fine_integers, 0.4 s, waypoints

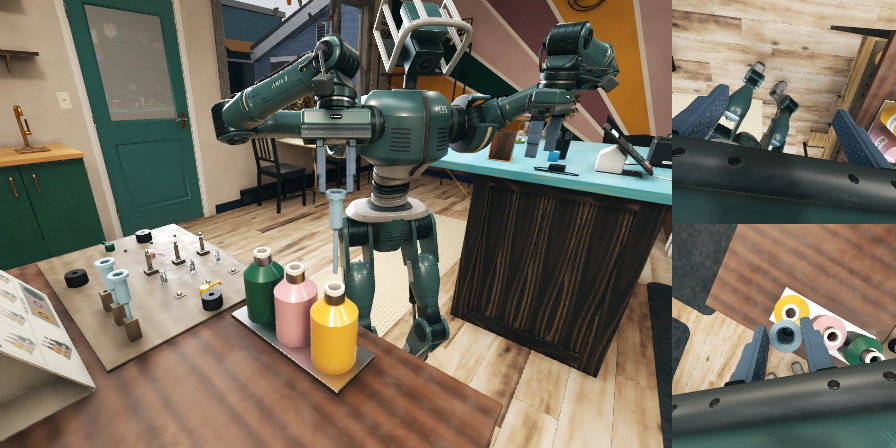R 481 -344 1160, 38 -9 -92, -25 -97 -1, 34. L 400 142 1194, 0 0 -100, 47 -88 0, 110. Base. Camera 984 -482 1307, -89 25 -38, 26 97 2
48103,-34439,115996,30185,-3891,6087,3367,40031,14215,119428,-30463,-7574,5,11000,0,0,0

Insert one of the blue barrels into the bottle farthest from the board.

50270,-35320,115107,30175,-3893,6104,1,40061,14212,119414,-30461,-7574,11,11000,1,3,-1
